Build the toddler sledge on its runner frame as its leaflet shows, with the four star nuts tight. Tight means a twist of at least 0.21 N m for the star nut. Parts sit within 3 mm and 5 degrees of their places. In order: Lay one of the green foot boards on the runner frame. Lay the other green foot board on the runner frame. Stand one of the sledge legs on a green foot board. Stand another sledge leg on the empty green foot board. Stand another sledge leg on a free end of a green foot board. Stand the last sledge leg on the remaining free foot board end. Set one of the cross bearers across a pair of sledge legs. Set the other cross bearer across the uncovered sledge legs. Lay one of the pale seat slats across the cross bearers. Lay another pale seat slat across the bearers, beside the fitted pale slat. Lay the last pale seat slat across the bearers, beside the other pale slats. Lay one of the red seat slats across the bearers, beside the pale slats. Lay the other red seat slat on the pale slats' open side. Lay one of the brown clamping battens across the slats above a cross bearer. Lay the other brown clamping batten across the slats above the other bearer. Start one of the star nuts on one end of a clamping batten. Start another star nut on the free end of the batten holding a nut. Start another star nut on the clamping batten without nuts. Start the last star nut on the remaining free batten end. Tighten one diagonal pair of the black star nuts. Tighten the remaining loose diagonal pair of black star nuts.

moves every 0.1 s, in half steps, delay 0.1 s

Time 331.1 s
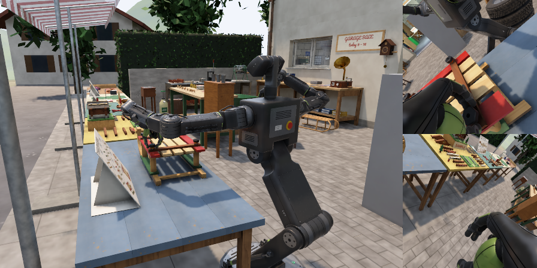C515 R612570725500600500433500574042t515518624i524575625m506575625r490540566l478539560e691559684 L441602587499600498404499473033t514480624i524433624m505431624r489457556l478458551e470566536

L502498501t501501500i500494501r500502507l500501504
L502496501l500501502
Re500502500 L502488501r500500503l500500502e501488498
Re500504500 L503478499t500499500i500499500r500500502e501478498
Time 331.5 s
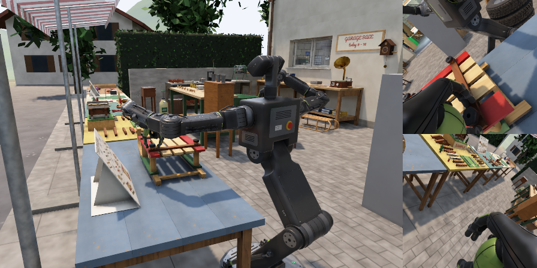C515 R612570725500600500433500574042t515518624i524575625m506575625r490540566l478539560e691559684 L441602587500600498404499473042t515482624i524426625m506425625r490460563l478461556e469566536

Re499504502 L501468498503500499500r500500502l501500502e501470498
Re499504502 L502462501r500500502e502466501
L502462501l501500502e503466502
L503468499e499470504
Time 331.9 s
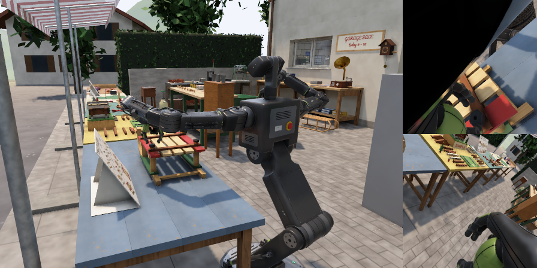C515 R612570725500600500433500574042t515518624i524575625m506575625r490540566l478539560e691559684 L441595588500600499404499473041t515481624i524425625m506425625r490460565l479461558e470560536

L501478498e501478503
Ll500500501
L501496498
hold
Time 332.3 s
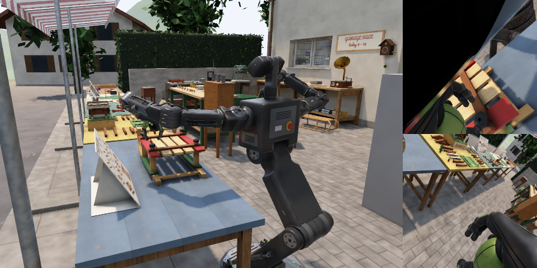C515 R612570725500600500433500574042t515518624i524575625m506575625r490540566l478539560e691559684 L441592587500600498404499473041t515481624i524425625m506425625r490459566l479461559e470555536

hold
hold
hold
L503498499
L504498501
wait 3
B501500503
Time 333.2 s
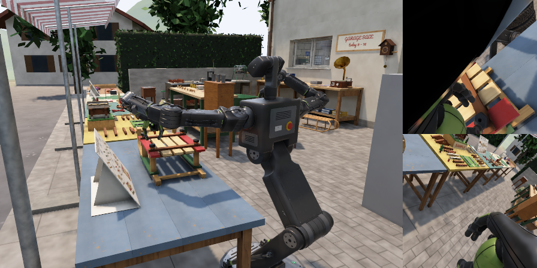C515 R612570725500600500433500574042t515518624i524575625m506575625r490540566l478539560e691559684 L441592587500600498404499473041t515481624i524425625m506425625r490459566l478461560e470555536

B507500512
B515501527
B523501542
B529501554
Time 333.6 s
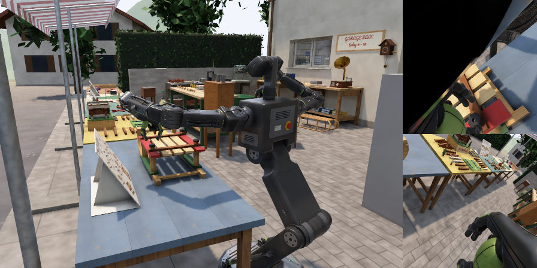C515 R603569728499600501429499571042t515518624i524575625m506575625r490540566l478539560e685560690 L440591582499600499405499468041t515481624i524425625m506425625r490459566l478461560e470555534

B534502563
B538503569
B539503572
B539503573
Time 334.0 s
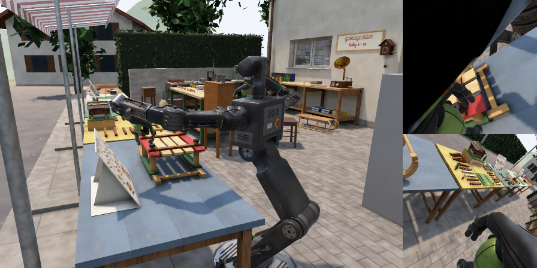C515 R566570740500600500417500556042t515518624i524575625m506575625r490540566l478539560e656559716 L434591565500600498413499450041t515481624i524425625m506425625r490459566l478461560e473555523

B537503569
B533503562
B527502551
L505498496 B521501539
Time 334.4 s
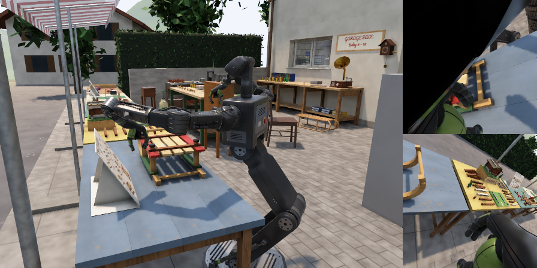C515 R526570743500600500408500538042t515518624i524575625m506575625r490540566l478539560e619559738 L431592545500600498425499434041t515481624i524425625m506425625r490459566l478461560e479555512

B514500525
B506500511
hold
hold
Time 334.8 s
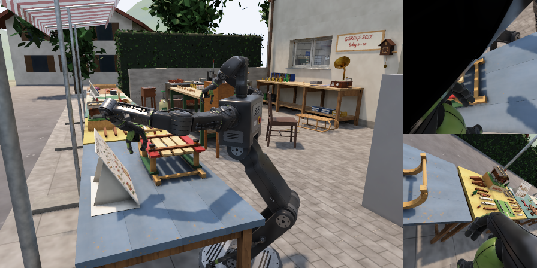C515 R513570742500600500405500532042t515518624i524575625m506575625r490540566l478539560e602560745 L432592538500600499429499429041t515481624i524425625m506425625r490459566l478461560e483556507

hold
hold
hold
hold
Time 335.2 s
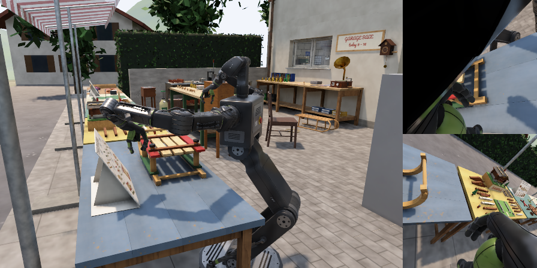C515 R514570742500600500405500532042t515518624i524575625m506575625r490540566l478539560e603559744 L432592538500600498429499429041t515481624i524425625m506425625r490459566l478461560e482555508

hold
hold
R501494496500496500500 L504492505500496500500
R494490487500492500500 L502488511500492500500
R487490472500484500500 L505492522500484500500
